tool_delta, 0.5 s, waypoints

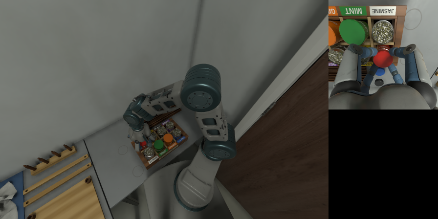R -125 664 319, -2 100 2, -99 -2 15, 48, tips 0 -34 156, 33 0 157, 0 33 157, -33 0 157. Base. Camera 756, 0 77 64, 100 0 0

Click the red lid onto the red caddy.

R500499517501502500485t500522490i465500481m500465481r535500481 B500500500
